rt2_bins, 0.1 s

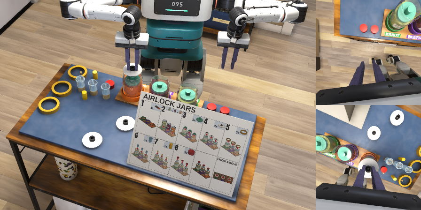R 415 -178 192, 0 1 -100, -5 -100 -1, 22. L 330 239 157, 0 0 -100, -5 -100 0, 29. Base. Camera 1689 -67 1318, -69 0 -73, -4 100 4

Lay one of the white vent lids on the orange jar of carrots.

0 128 129 126 128 128 128 230 128 128 128 128 128 128 196 128 128 128
